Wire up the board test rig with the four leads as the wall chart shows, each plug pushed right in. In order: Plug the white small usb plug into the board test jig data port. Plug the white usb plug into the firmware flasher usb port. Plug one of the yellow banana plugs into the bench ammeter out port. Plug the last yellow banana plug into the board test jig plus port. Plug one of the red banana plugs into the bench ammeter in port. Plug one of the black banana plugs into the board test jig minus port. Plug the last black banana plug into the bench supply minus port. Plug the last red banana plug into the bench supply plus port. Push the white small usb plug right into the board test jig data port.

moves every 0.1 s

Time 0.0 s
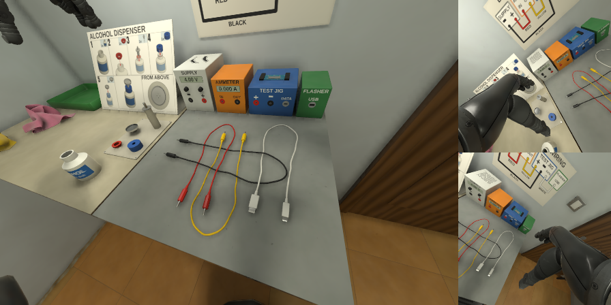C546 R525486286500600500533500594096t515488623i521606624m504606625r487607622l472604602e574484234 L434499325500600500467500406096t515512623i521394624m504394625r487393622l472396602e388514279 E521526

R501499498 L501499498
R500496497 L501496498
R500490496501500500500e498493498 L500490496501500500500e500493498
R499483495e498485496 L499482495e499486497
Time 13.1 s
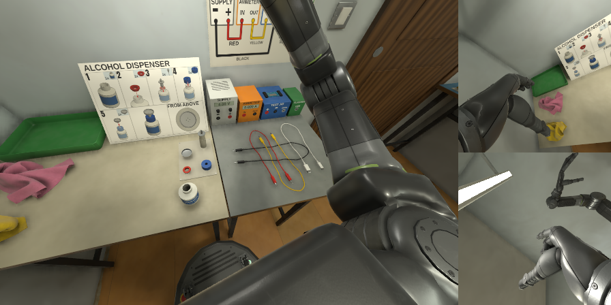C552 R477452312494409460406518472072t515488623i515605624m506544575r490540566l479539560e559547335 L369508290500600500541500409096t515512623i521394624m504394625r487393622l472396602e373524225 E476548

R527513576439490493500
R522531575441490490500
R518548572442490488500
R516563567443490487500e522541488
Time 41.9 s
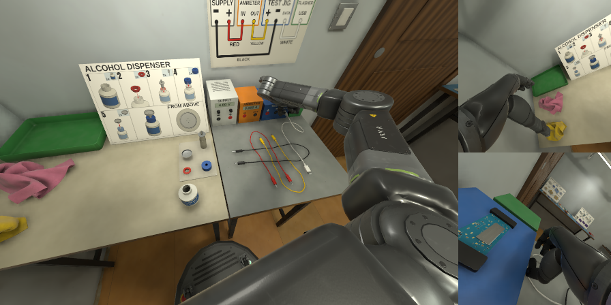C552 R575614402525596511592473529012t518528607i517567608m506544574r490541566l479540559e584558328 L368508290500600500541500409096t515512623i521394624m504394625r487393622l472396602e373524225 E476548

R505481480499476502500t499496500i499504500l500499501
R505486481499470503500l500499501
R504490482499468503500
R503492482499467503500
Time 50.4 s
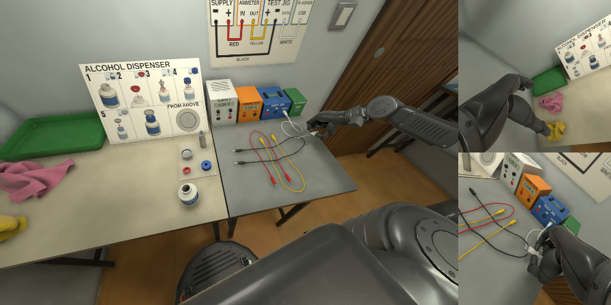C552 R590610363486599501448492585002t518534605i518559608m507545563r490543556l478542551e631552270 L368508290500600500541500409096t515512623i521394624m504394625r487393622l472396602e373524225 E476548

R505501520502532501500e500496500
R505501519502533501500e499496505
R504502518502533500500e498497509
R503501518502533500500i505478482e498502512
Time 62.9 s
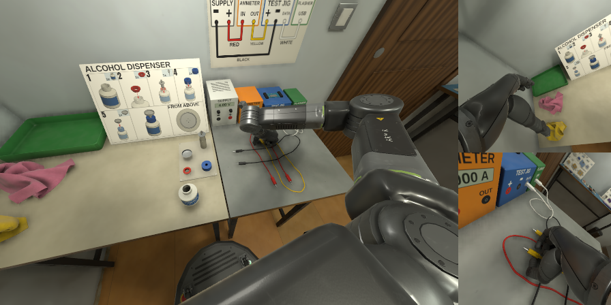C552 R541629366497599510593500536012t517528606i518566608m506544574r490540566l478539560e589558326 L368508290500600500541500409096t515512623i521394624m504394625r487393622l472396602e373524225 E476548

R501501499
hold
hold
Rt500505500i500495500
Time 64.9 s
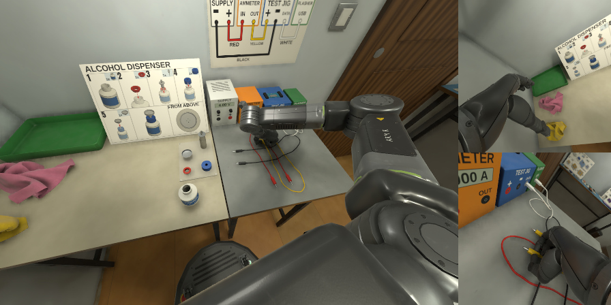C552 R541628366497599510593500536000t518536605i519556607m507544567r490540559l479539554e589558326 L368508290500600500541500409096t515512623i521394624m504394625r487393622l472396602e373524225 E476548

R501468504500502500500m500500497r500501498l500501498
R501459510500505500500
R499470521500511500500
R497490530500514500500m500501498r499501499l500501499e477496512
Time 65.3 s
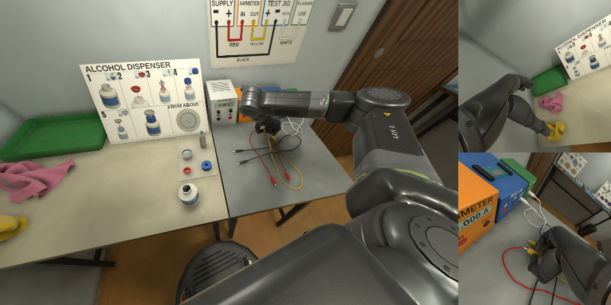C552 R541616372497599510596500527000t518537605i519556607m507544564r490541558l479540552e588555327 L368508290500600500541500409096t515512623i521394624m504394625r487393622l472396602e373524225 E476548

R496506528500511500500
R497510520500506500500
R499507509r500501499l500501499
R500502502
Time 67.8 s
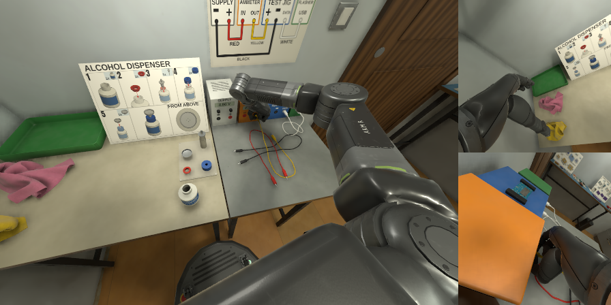C552 R536619394498599510598500519000t517537605i519556607m507545563r490542556l478542551e570556333 L369508290500600500541500409096t515512623i521394624m504394625r487393622l472396602e373524225 E476548

R496499505
R496499506
R497500505e492497502
R497499506
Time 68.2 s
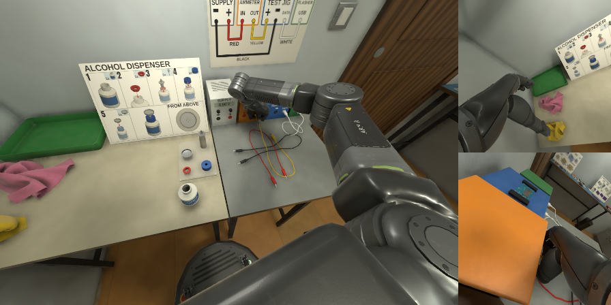C552 R535619395499599510598500518000t517537605i519556608m507545563r490542556l478542551e568556334 L368508290500600500541500409096t515512623i521394624m504394625r487393622l472396602e373524225 E476548

R496498507
R496499508
hold
hold
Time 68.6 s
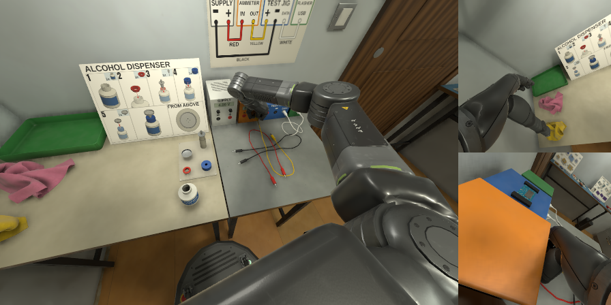C552 R535619397499599510598500518000t516537605i519557608m507545563r490542556l478542551e566556335 L368508290500600500541500409096t515512623i521394624m504394625r487393622l472396602e373524225 E476548

hold
hold
R499498501
R500498498
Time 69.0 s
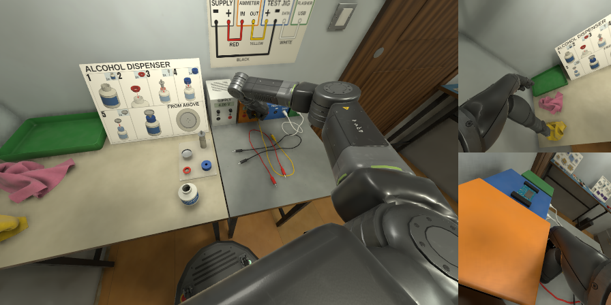C552 R535619397498599511598500519000t517537605i519556608m507545563r490542556l478542551e567556334 L368508290500600500541500409096t515512623i521394624m504394625r487393622l472396602e373524225 E476548

R501498497
R501498497
hold
hold
Rt502515491i503484490
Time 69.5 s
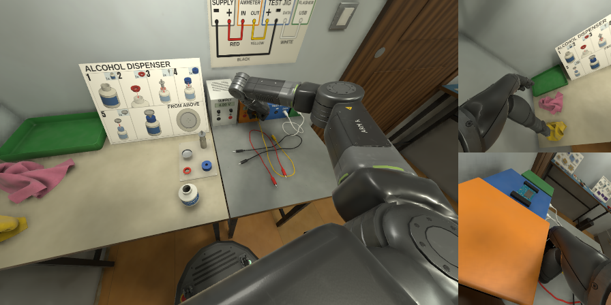C552 R536619396498599511598500519000t518537605i519556608m507545563r490542556l478542551e568556333 L369508290500600500541500409096t515512623i521394624m504394625r487393622l472396602e373524225 E476548

Rt500505497i501494497
Rt500499500i499500500
Rt500499500i500501500
Rt500499500i500501499
Rt500498500i500501499
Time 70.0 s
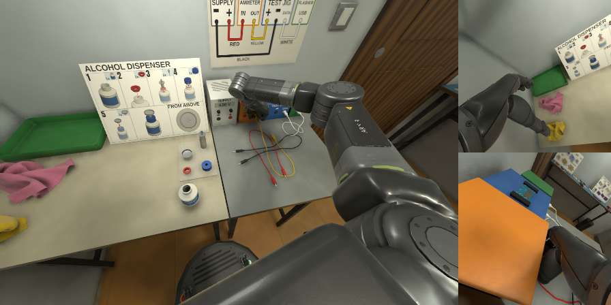C552 R535619396498599510598500519002t518535606i518559608m507545563r490542556l478542551e568556334 L369508290500600500541500409096t515512623i521394624m504394625r487393622l472396602e373524225 E476548

Rt499494501i499506499m500500502r500499501l500499501
Rt499491501i499509499m500499506r500497503
Rt500495501i499507500m500498507r500499506l501498505
Rt500498500i500503500m500499507r500499505l501499503
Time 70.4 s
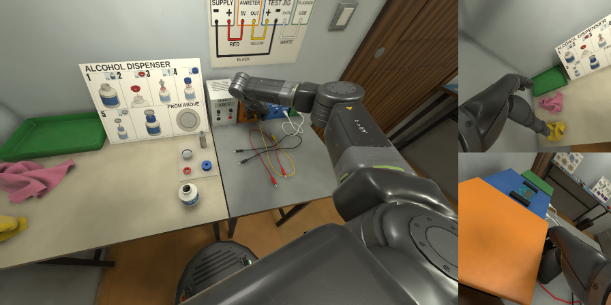C552 R535619396498599510598500519013t517527607i517567607m507543569r490540561l478540554e568556334 L369508290500600500541500409096t515512623i521394624m504394625r487393622l472396602e373524225 E476548

Rm500500505l501499506
Ri500499500r500500502
R501498499m500500502r500500502l500499504
R501492497r500500502
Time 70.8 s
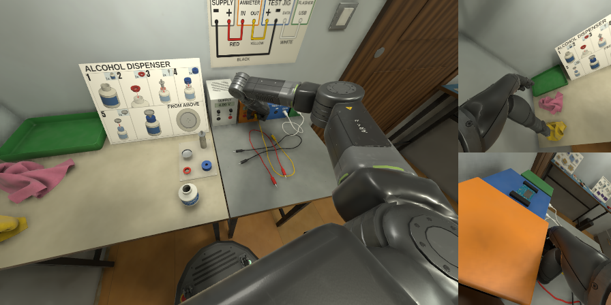C552 R535619396498599510598500519013t517527606i517567607m507543573r490540564l479539559e568556334 L369508290500600500541500409096t515512623i521394624m504394625r487393622l472396602e373524225 E476548

R503484492r500500502
R509475480500498501500r500500502
R517472467500496501500t500502500i500498500
R527482458499494500500t500503499i500497499l501500499e547490483
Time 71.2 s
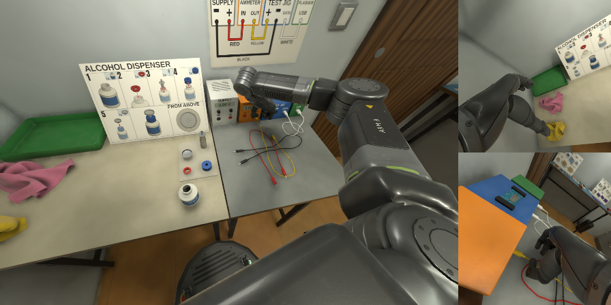C552 R539611389497599511598500521012t517527606i517566607m507543574r490540566l478539560e577552331 L369508290500600500541500409096t515512623i521394624m504394625r487393622l472396602e373524225 E476548

R535497455499493500500t500502500i500499500l501500500e550495478
R539514459499493500500t500503499i500497499r500500499l500500499
R536524466499493500500t500500501i500500501r500501500l500501500
R525526478499495500500
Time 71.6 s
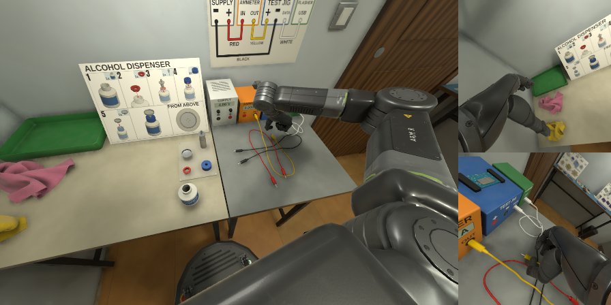C552 R552614374497599510595500531008t517530606i518563607m507543574r490540565l479539559e596552322 L368508290500600500541500409096t515512623i521394624m504394625r487393622l472396602e373524225 E476548

R513521488r500500501l500500501
R505511496t500499500
R502504498
hold
hold
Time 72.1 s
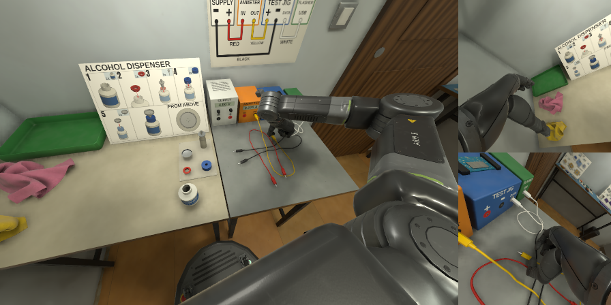C552 R555620371496600509595501533010t517529607i518564608m507543574r490540566l478539560e599554320 L368508290500600500541500409096t515512623i521394624m504394625r487393622l472396602e373524225 E476548

hold
R503502511500501500500t500499500i500502500
R505505523500502499500
R507511530
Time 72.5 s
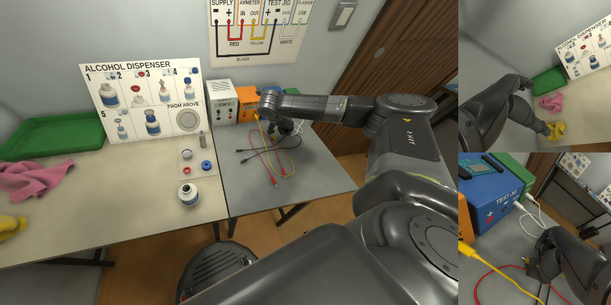C552 R556621376497600509595500531011t517528607i518566608m507543574r490540566l478539560e598555321 L368508290500600500541500409096t515512623i521394624m504394625r487393622l472396602e373524225 E476548

R508514528t500499500
R507516520
R503514511e493502504
R499509503
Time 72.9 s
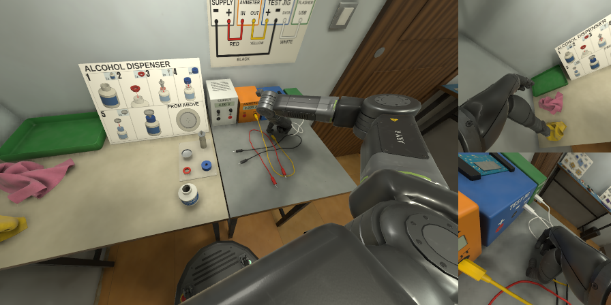C552 R558628384497600509595500531012t517527607i518566608m507543574r490540566l478539560e594557323 L368508290500600500541500409096t515512623i521394624m504394625r487393622l472396602e373524225 E476548

R496504499
R491501496
R487500495
R484499494
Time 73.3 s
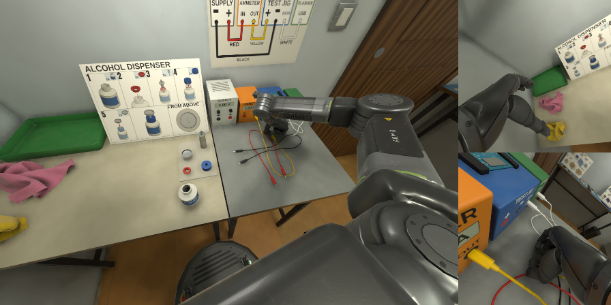C552 R555629383497600509595500531012t517527607i518566608m507543574r490540566l478539560e592557325 L368508290500600500541500409096t515512623i521394624m504394625r487393622l472396602e373524225 E476548

R486499492
R492498489
R498498487
R504499484
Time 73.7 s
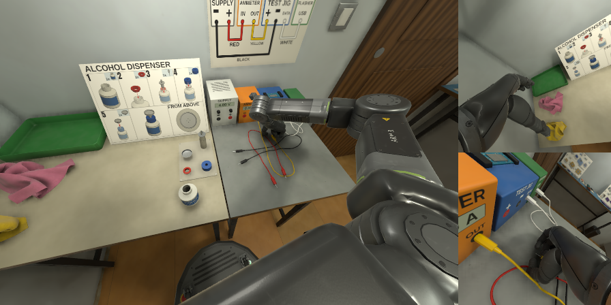C552 R552629379497600509595500531012t517527607i518566608m507543574r490540566l478539560e591558325 L368508290500600500541500409096t515512623i521394624m504394625r487393622l472396602e373524225 E476548

R507499482
R508499482
R507499484
R506500487
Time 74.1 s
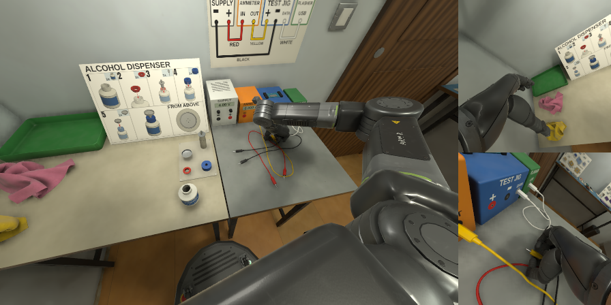C552 R554629373497600509595500531012t517527607i518566608m507543574r490540566l478539560e595558322 L368508290500600500541500409096t515512623i521394624m504394625r487393622l472396602e373524225 E476548

R504499491
hold
R501499499
hold
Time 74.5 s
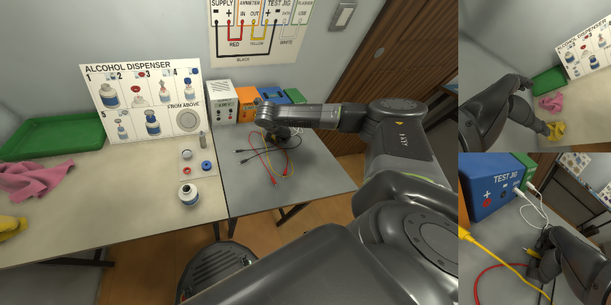C552 R555629371497600509595500531012t517527607i518566608m507543574r490540566l478539560e597558321 L368508290500600500541500409096t515512623i521394624m504394625r487393622l472396602e373524225 E476548

R500500500
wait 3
R500500499
R500501499501500501500t500503500i500497500
Rt500505500i500495500
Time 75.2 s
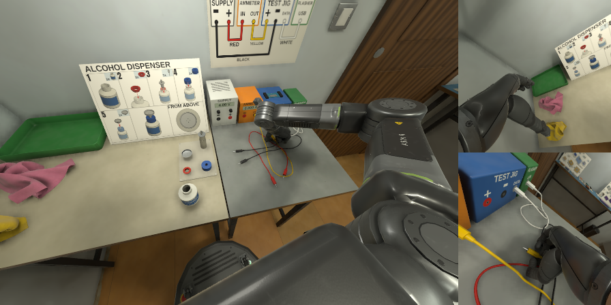C552 R555629371497599510595500531011t517528606i518566608m507543574r490540566l478539560e597558321 L368508290500600500541500409096t515512623i521394624m504394625r487393622l472396602e373524225 E476548

Ri500495500
Ri501495500
Ri501495500
Rt500503500i500495500
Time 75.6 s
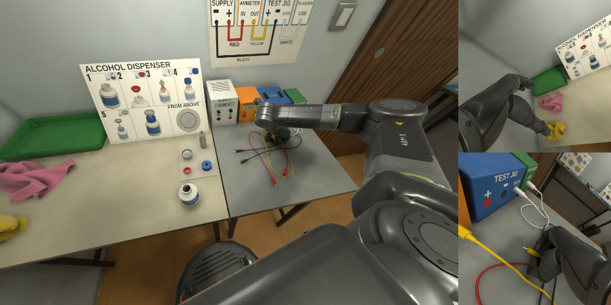C552 R555629371496599510595500531005t517531607i518559608m507543574r490540566l478539560e597558321 L368508290500600500541500409096t515512623i521394624m504394625r487393622l472396602e373524225 E476548

Rt500504500i500495500
Rt500504500i500495500
Rt501504498i501496498r500500499l501500499
Rt502513493i503488492m500500498r500500497l501500498
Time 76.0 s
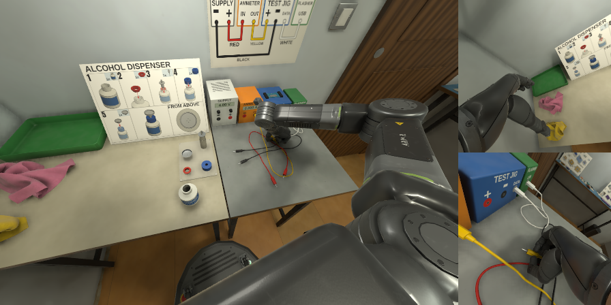C552 R555629371496599510595500531001t517533607i519555608m507543574r490540566l479539559e597558321 L368508290500600500541500409096t515512623i521394624m504394625r487393622l472396602e373524225 E476548

Rt503521487i505481486m500500497l501500497
R501500500t503522486i505480485m500500497r500500497
Rm500500497r500500497l501500497
Rm500500497r500500497
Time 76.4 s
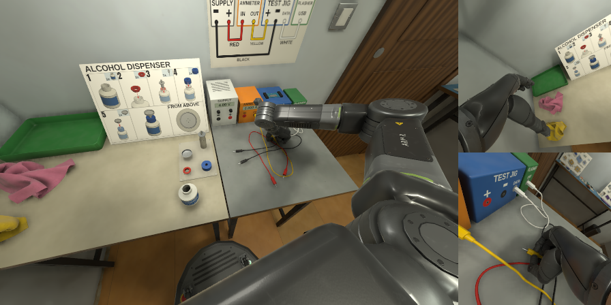C552 R555629371496599510595500531000t518535605i519555607m507543570r490540562l479539556e597558321 L368508290500600500541500409096t515512623i521394624m504394625r487393622l472396602e373524225 E476548

Rm500500497r500500497l500500498
Rt503521487m500500497r500500497l500500498
hold
Ri505480486m500500497r500501498l500501498
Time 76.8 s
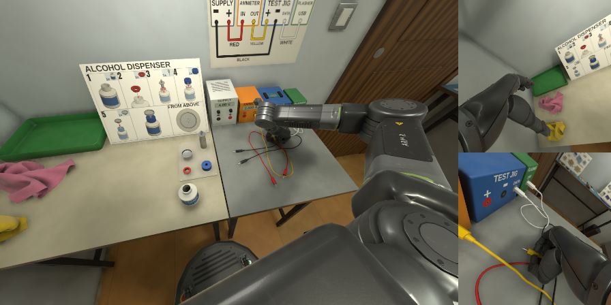C552 R555629371496599510595500531000t518535605i519555607m507543567r490540559l479539554e597558321 L368508290500600500541500409096t515512623i521394624m504394625r487393622l472396602e373524225 E476548

R501496500
R501489500
R501477501500501500500i505479485m500501498r499501499l500501499e503489499
R502463503500503500500e503485499
